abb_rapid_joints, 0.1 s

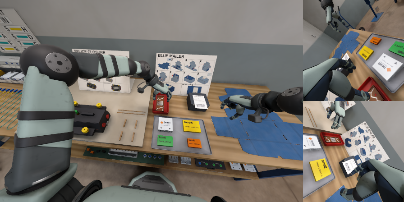R joints 170 70 39 126 66 -13 -54, 418 -297 219, -1 0 -100, 94 33 -1, 29, tips 13 11 104, 13 68 106, 5 36 62, -9 34 55. L joints 133 8 31 85 -12 -43 -67, 516 -9 165, 1 0 -100, 0 100 0, 63, tips 13 -1 104, 20 -77 106, 5 -77 105, -9 -34 56. Torso joints 675. Base. Head 6 49. Camera 132 6 585, 65 7 -75, 10 -99 0
T_ROB_R: MoveAbsJ [169.6,70.5,38.9,126.1,66.4,-13.4,-54.0], vmax, fine, tool0;
T_ROB_R: g_MoveTo 28.6;
T_ROB_R: Set_thumb [12.7,10.8,104.3];
T_ROB_R: Set_index [12.6,67.7,105.5];
T_ROB_R: Set_middle [5.1,36.4,62.0];
T_ROB_R: Set_ring [-8.8,34.0,55.2];
T_ROB_L: MoveAbsJ [132.6,8.1,30.7,84.8,-11.6,-42.9,-67.4], vmax, fine, tool0;
T_ROB_L: g_MoveTo 62.6;
T_ROB_L: Set_thumb [13.0,-1.5,104.4];
T_ROB_L: Set_index [20.1,-76.7,105.7];
T_ROB_L: Set_middle [5.2,-76.7,105.1];
T_ROB_L: Set_ring [-8.7,-33.8,55.6];
Set_torso [674.9];
Set_base [0.0,0.0,0.0];
Set_head [5.9,48.8];

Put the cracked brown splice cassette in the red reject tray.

Stop;
